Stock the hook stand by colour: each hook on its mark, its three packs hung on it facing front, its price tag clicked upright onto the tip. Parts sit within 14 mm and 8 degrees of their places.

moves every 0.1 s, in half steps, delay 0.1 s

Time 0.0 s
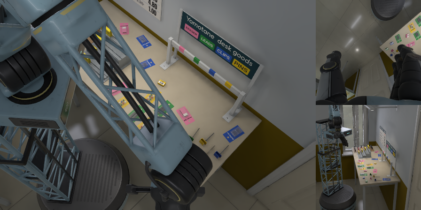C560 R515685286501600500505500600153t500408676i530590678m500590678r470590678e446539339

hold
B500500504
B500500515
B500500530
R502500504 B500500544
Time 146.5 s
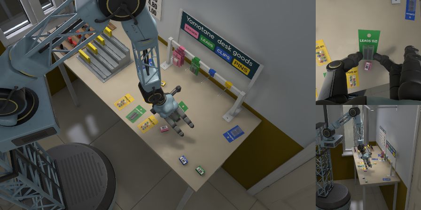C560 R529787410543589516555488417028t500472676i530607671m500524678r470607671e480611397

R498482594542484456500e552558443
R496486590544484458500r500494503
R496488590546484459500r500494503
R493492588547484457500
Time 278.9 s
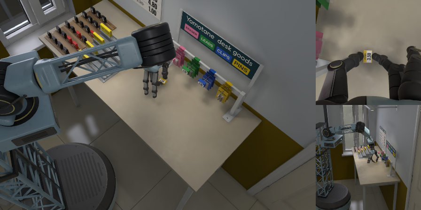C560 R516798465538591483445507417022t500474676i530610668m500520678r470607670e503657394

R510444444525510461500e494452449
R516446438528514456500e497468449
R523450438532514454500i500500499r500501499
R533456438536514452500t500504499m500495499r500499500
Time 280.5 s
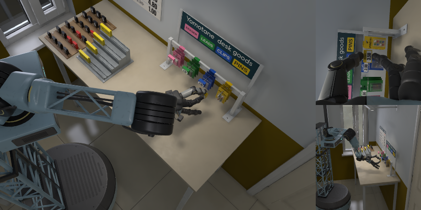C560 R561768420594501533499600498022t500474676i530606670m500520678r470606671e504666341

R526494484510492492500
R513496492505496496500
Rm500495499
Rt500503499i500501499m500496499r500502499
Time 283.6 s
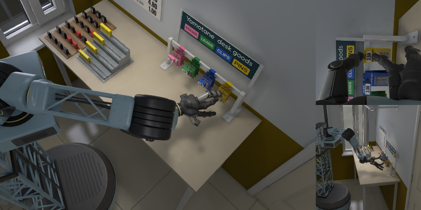C560 R577767418593501537499600501022t500475676i530606670m500519677r470607671e503665337

R500500500i500493504m500487496r500494503
R496500495e500498503
Ri500497502r500495502
Rt500507498i500498501m500489497r500495502
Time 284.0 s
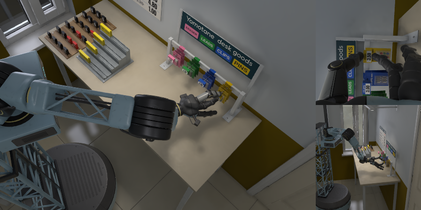C560 R576767418593501537499600501021t500475676i530597675m500519678r470599674e503665338

R498500499t500505499m500494498r500497501
Rt500504499i500503498m500495498r500502499
Ri500506497r500506497
Ri500507496r500507497
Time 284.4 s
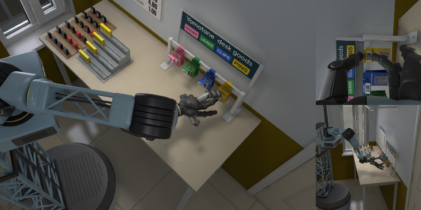C560 R576767418593501537499600501022t500474676i530596676m500519678r470596675e503665338

R500500500t500502499i500502499m500497499r500502499
R502500501t500501500i500496502m500499500r500496502
R503500502t500499500m500501500
Rt500499500
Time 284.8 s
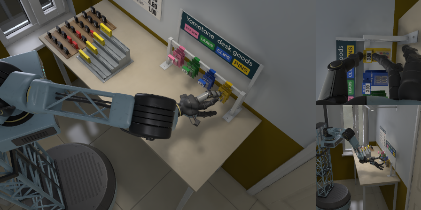C560 R576767418593501537499600501023t500474676i530599674m500520678r470599674e503665338

R493500493r500498501
R478500480
R461496461t500497500m500503500
R448492449t500494500i500510495m500509500r500510495
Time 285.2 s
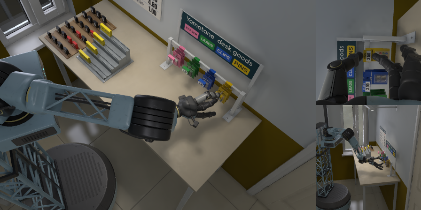C560 R574767415593501537499600501025t500473676i530596676m500521678r470596676e502665336

R441488442t500491500i500517490m500512500r500517490e483478461
R440486439t500489499i500517490m500513500r500519488e481476460
R447486446t500488499i500516489m500512500r500516489e482480463
R458488456t500491500i500513490m500509500r500512491e484486467
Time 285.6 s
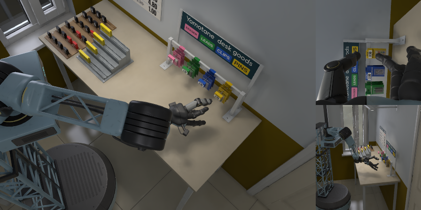C560 R562765403593501537498600501046t500464676i530612667m500533678r470612666e499660328

R472492473t500495500i500510492m500506500r500509494e491494482
Rr500506495
R498500499i500503497
hold
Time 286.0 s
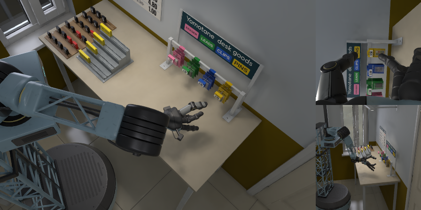C560 R557764399593501537499600501060t500457676i530623658m500540678r470623658e497658324

Ri500501499r500501499
hold
hold
hold
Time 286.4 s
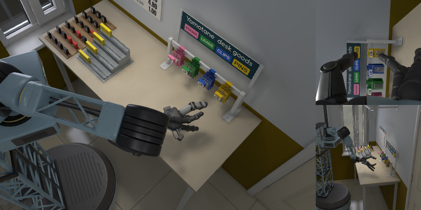C560 R557764398593501537499600501060t500457676i530624657m500540678r470624657e497658324

hold
hold
hold
hold
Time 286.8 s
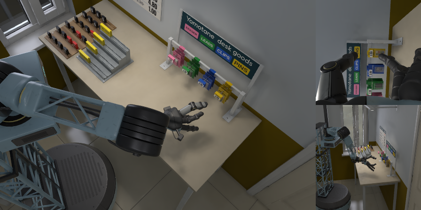C560 R557764398593501537499600501060t500457676i530624657m500540678r470624657e497658324

done
